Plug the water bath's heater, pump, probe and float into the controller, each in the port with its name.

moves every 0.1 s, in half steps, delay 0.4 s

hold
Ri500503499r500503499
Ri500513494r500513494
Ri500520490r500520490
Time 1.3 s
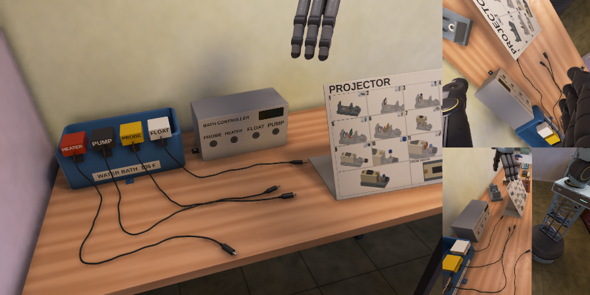C535 R553556446500600500453500412152t500408676i530590678m500590678r470590678e610434361

Ri500528482r500528482
Ri500522485r500522485
Ri500515489r500515489
Ri500508494r500508494
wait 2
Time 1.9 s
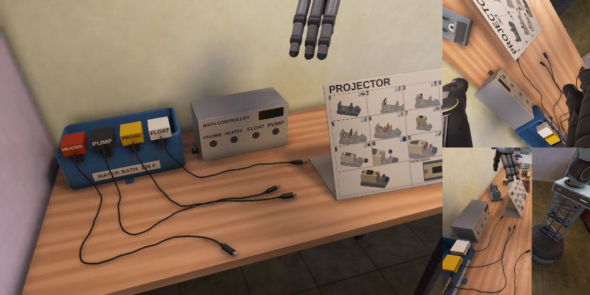C535 R553556446500600500453500412152t500407676i530613666m500590678r470613666e610434361

R484504495t500504500m500497500
R458510488t500507500m500493500
R438520482500504500500t500510500m500490500
R429528481503512501500t500511500m500489500
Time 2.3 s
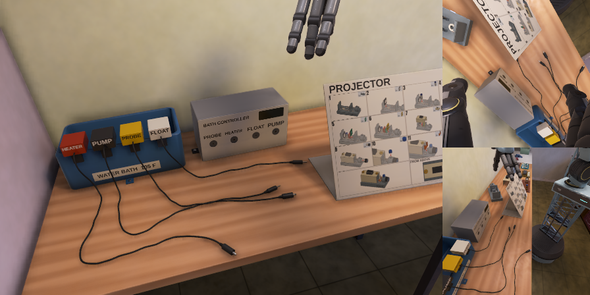C535 R553556446500600500453500412152t500407676i530624658m500590678r470624658e610434361

R435532481504522501500t500510499m500490499
R448532481505534503500t500508499m500490499
R457532484505542503500t500507499m500490499
R464534486506546504500t500506500m500489500
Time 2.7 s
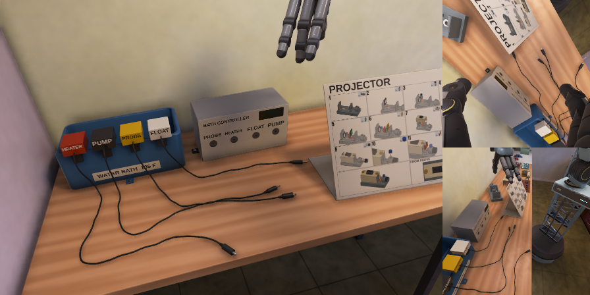C535 R543558444500600500451500413142t500416676i530623658m500581679r470623658e605435363

R468538487506546504500t500507500m500489500
R472542484505546503500t500507500m500488500
R476544485505546503500t500508500m500488500
R477546486506546504500t500509500m500488500
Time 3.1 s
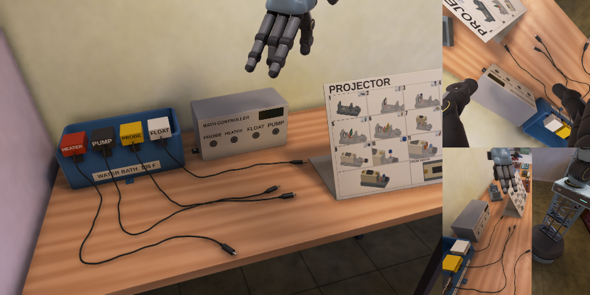C535 R533565440499600503430502429120t500426676i530623658m500569678r470623658e598437364

R482546489506546504500t500509500m500494500
R486548488505546503500t500509500m500495500
R490550489503546503500t500509500m500496500
R492550488503546503500t500509500
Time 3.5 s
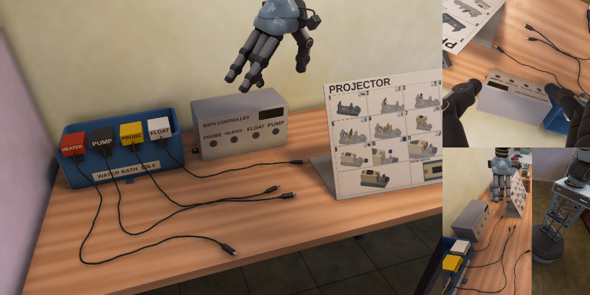C535 R527575438499600507410503457098t500433676i530623658m500555678r470623658e591440363

R496550489503546503500t500509500
R497550490503544503500t500502500i500501499m500494500r500501499
R499552492503544503500t500510499i500498502m500482497r500498502
R503552491503544503500t500502500i500501499m500501500r500501499
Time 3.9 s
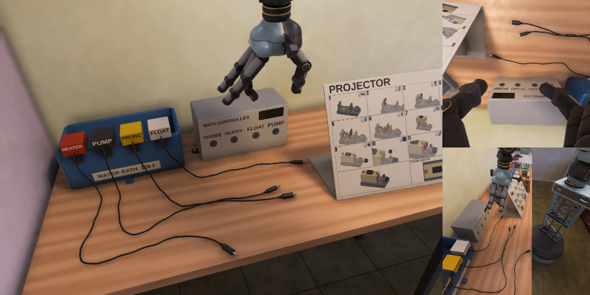C535 R524585435500599510400501490082t500443676i530623658m500548678r470623658e583443363

R505554488501538504500t500503500m500500501
R507556489501528504500i500503497m500510501r500503497
R506544494501518502500m500505501
R503522497i500503497m500504500r500503497
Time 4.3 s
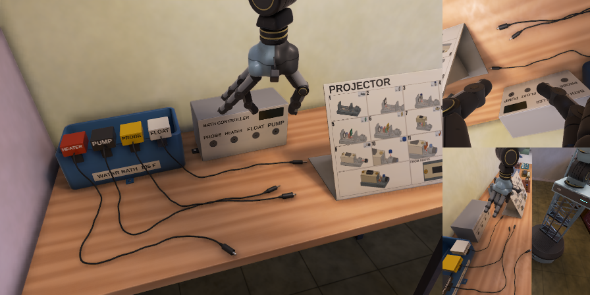C535 R524596433502599512403499524064t500450676i530622659m500538677r470622659e575447363

hold
hold
R502502499500500500500i500503497r500503497
R506518498500510500500t500504494m500496494
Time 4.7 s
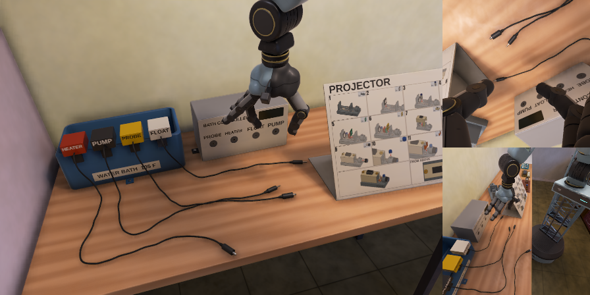C535 R525606432503599512409498542071t500451676i530622659m500545678r470622659e570450364

R512534498500524500500t500508489m500493489
R514542498500538500500t500510485i500503497m500490485r500503497
R515540500500548500500t500511486m500490487
R517540501500558500500t500509491m500490492
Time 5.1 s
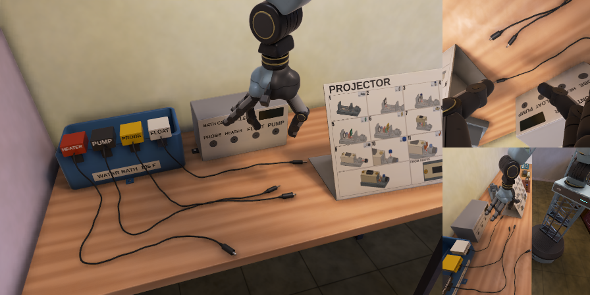C535 R525606432503599512409497542072t500451676i530622660m500546678r470622660e569451364

R518542505502564499500t500506495m500490497
R518546505502564499500t500503498m500494499
R519546507500564500500t500502500m500495500
R522544510500566500500t500504502m500497500
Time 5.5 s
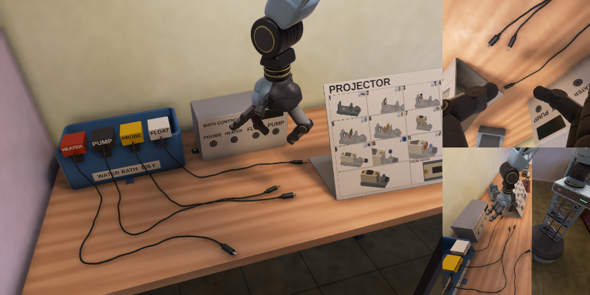C535 R528615431506599510426497567047t500463661i530621660m500534662r470621660e562456364

R523542514500566500500t500500502m500497500
R521540514500564500500t500501500i500502498m500493498r500502498e464540512
R522538516500564500500t500501500i500504496m500499500r500504496
R521536520502560499500i500504496r500504496
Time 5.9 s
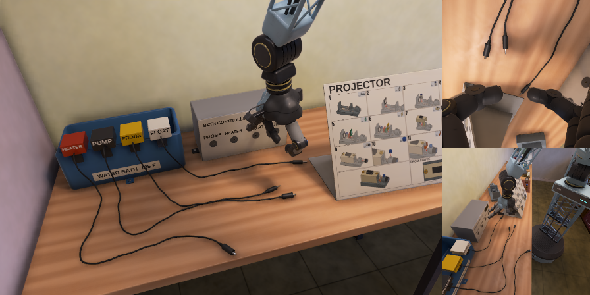C535 R532624432511599507466497594034t500468657i530621660m500526660r470621660e553464366

R523532524502554499500t500505498i500503498m500496498r500503498
R521528527501546502500t500503500i500505496m500502500r500505496
R521526533501534502500
R523524539500518500500t500501501
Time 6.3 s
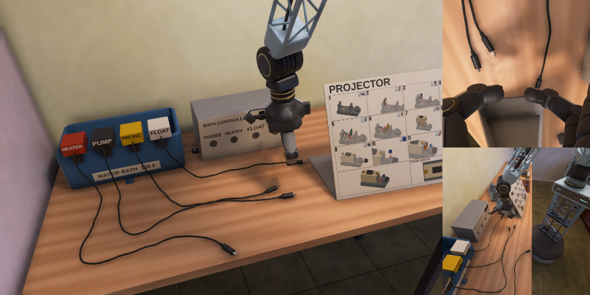C535 R537633436513599501513497599028t500470658i530620661m500522659r470620661e546472369

R522520541500506500500m500502501
R515512527
R507504510
hold
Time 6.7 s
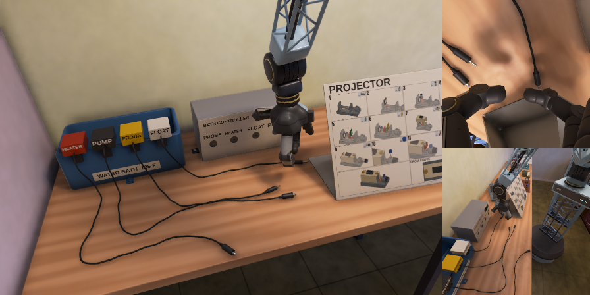C535 R541639442512599497542497591026t500473658i530624658m500523659r470623658e544479375

hold
R506520511
R511540520
R508550518
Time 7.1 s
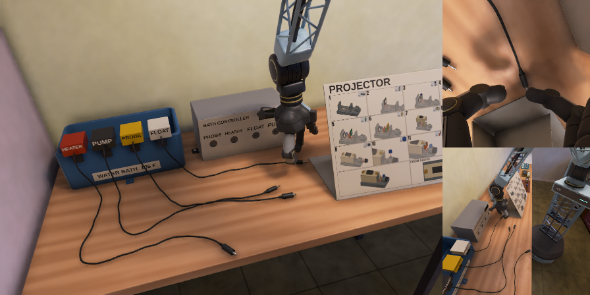C535 R544641446512599497543497590027t500473658i530623658m500524660r470623658e545480379

R503544510
R503532501
R500520500
R501510502
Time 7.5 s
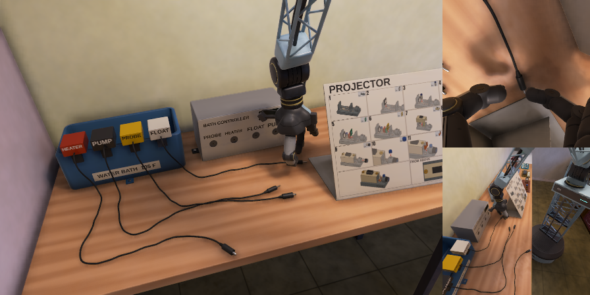C535 R545646449512599497543497590027t500473658i530623658m500524660r470623658e544485383

hold
hold
R499502498t500503501m500497501
R498498494t500502500i500501499m500496499r500501499
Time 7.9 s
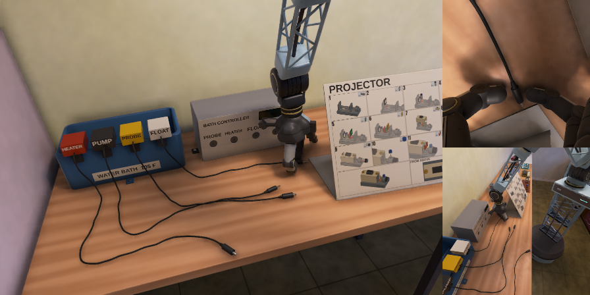C535 R545651450512599497543497590027t500474657i530623658m500524659r470623658e543488386

R498496486t500508497i500498502m500487494r500498502
R497498478t500513494i500494505m500479488r500494505
R495498472500496500500t500513494i500491507m500481490r500491507
R493500471500490500500t500509497i500490507m500489496r500491507
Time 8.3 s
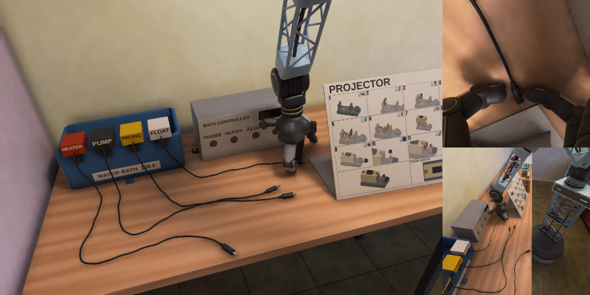C535 R545651449512599497543497590025t500475657i530623658m500523660r470623658e543488385

R491500471500484500500t500507498i500488509m500496501r500489507
R491502471498482501500t500504499i500487509m500502504r500490506
R489502472496484499500t500500499i500488508m500506505r500493505
R488504476496486499500t500497501i500497502m500508505r500506496
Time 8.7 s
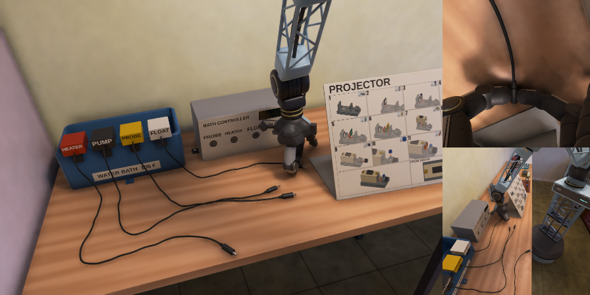C535 R544651445512599498541497591006t500481656i530617664m500510653r470614666e543486382

R493506483t500495502i500504497m500507503r500514491
Rt500497502i500511491r500520485
Rt500497501i500510491m500504501r500513490
Ri500508493m500502500r500509492
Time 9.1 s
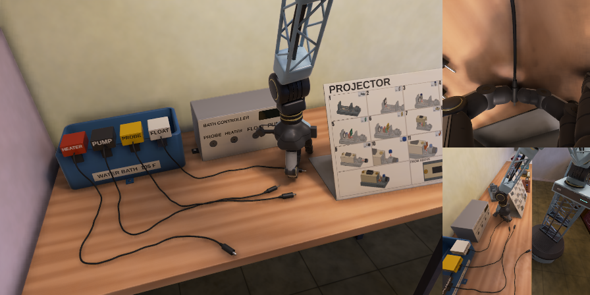C535 R542650440513599501531495595007t500483656i530611669m500513658r470602674e542483378

Ri500507493r500506495
Ri500504497r500505496
Ri500502499
hold
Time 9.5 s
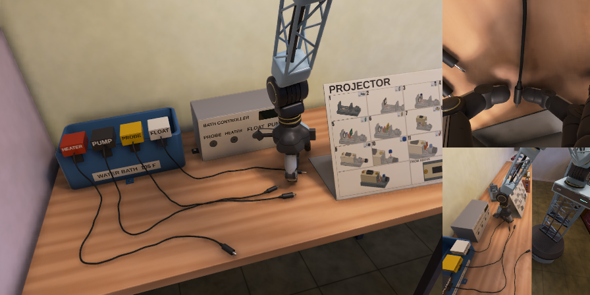C535 R542651438513599500528496596018t500479658i530620660m500520660r470619661e542484379

R498500501t500498500m500501500
R497502505500502500500
R494502508500504500500
R496504506m500501500
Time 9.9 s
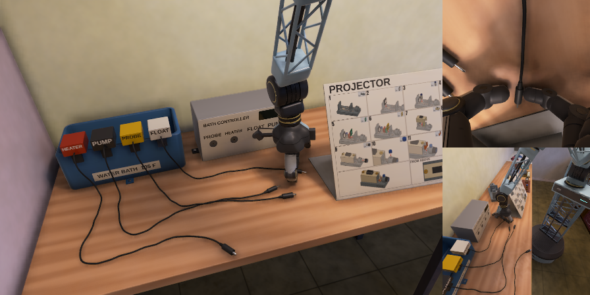C535 R542651438513599499528497596019t500478658i530626656m500520660r470625657e542484379

hold
hold
Rt500500501
Rt500503501m500496500
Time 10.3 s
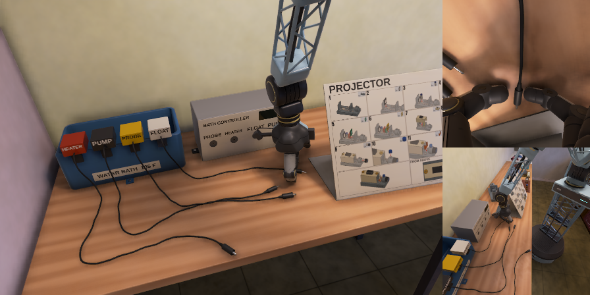C535 R541651439513599499530497595021t500476658i530625656m500521660r470625657e542485379

Rt500504501m500495500
R501502502
Rt500503500m500495500
Rt500503500m500495500
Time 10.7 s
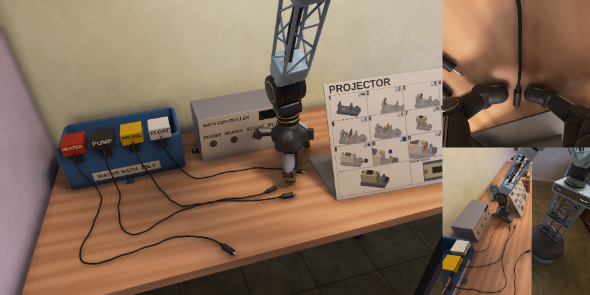C535 R541651439512599499530497595021t500477657i530625656m500521660r470625657e542485380

R501502502m500495500
Rt500503500m500495500
Rt500499500m500500501
Rt500501499i500498502m500497498r500499501
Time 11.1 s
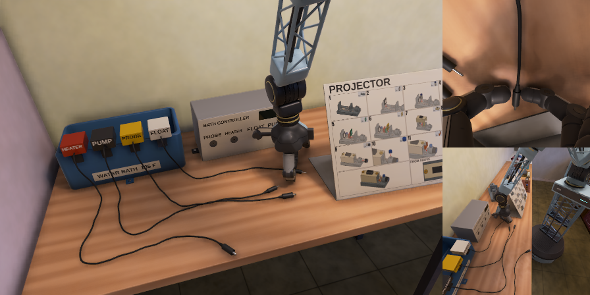C535 R541651439512599499530497595012t500480657i530625656m500516660r470625657e542485380

Rt500503498i500494505m500494496r500495504
Rt500505498i500493506m500492495r500491508
Ri500492506
R500500500t500507497i500492506m500490495r500492506
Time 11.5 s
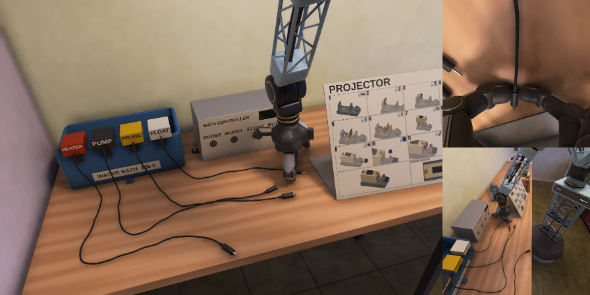C535 R541651440512599499530497595008t500482657i530625656m500513660r470625657e542485380

R500498500t500511494m500483490r500493505
R499494498t500514492i500492506m500478486r500493505
R501484496498496501500i500492506m500479487r500492505
R501474491498490501500t500515492i500492505m500477486r500492505
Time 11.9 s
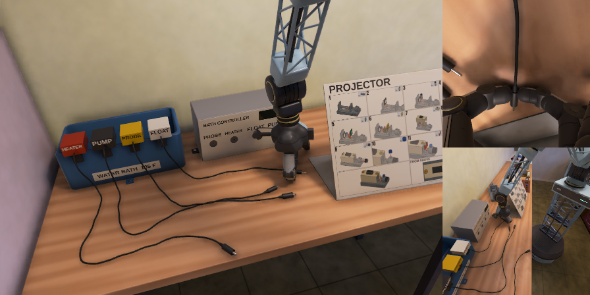C535 R541651440512599499530497595005t500483657i530620661m500511659r470617664e542485379

R501470491500476500500i500492505
R498470492500462500500i500492505m500477485r500494503
R496472493499448498500i500492505
R494472496499438498500i500492505r500495502
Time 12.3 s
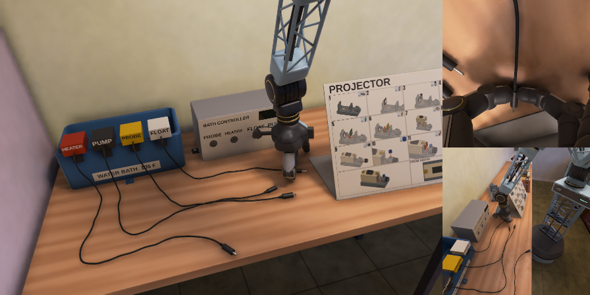C535 R541649439512599500528497596004t500483657i530612667m500511659r470608670e543482378

R492472496500434500500i500493503r500495502
R489472497498434501500
R487474498500432500500i500497501r500496502
R481478500500432500500i500497501
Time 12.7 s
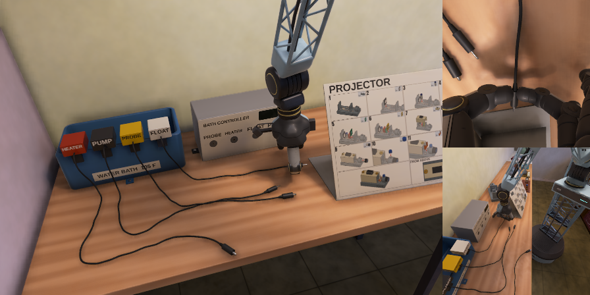C535 R540643438512599503498497600003t500484657i530603673m500511660r470601674e547475376

R476482504500432500500
R475488508500432500500
R474494511500432500500
R472498511498434501500
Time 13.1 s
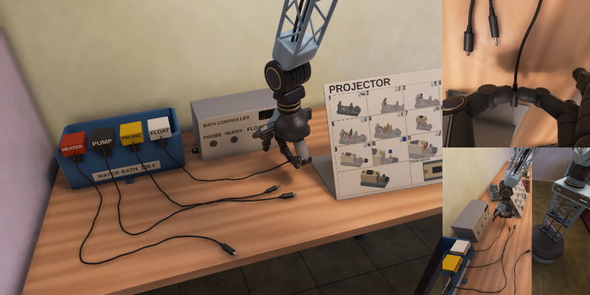C535 R538637437509599509450497587003t500484657i530597675m500511660r470596676e554469377

R475500512498434501500
R475502514501432502500
R478500516501432502500
R478500518500434500500
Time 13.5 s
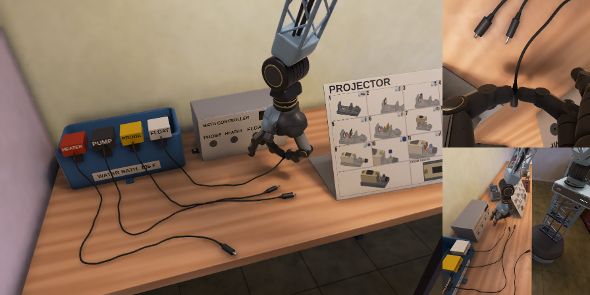C535 R532635439504599512414497551003t500484657i530595676m500511660r470595676e560467382

R481502521500440500500
R483504520499448503500
R482504529499464503500
R481504540501478502500
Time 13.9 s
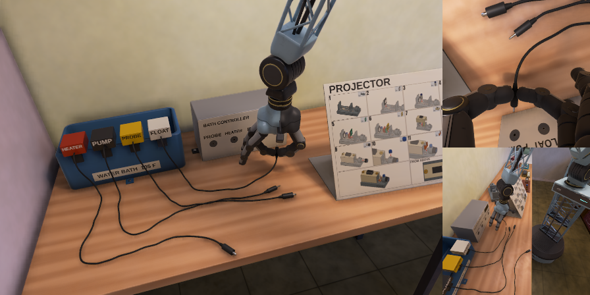C535 R527635442498599512400497504003t500484657i530595676m500511660r470595676e567467390

R480508549500490500500
R482508548e497526524
R490504533501500502500
R495500512501500502500
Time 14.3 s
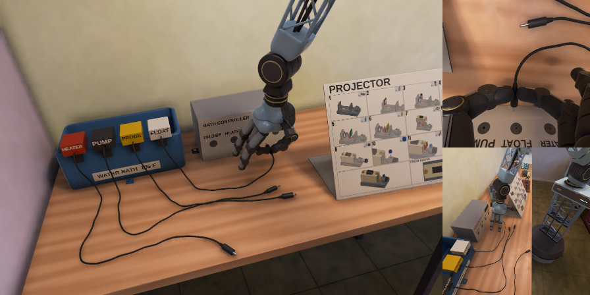C535 R523636447494599511404497471003t500484657i530595676m500511660r470595676e572470399

R500498500
hold
hold
R498500507
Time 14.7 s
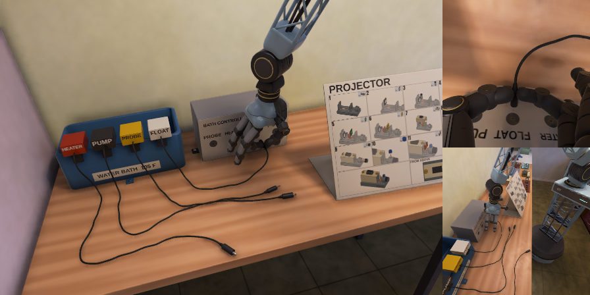C535 R520638455493599510405497468003t500484657i530595676m500511660r470595676e573474403

R498500513
R497500516
R497500516
R496500514
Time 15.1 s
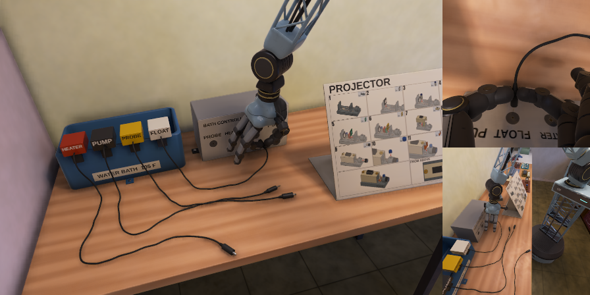C535 R520638455493599510405497468003t500484657i530595676m500511660r470595676e573474403

R498500513
R497500511
R497498509
R496498508
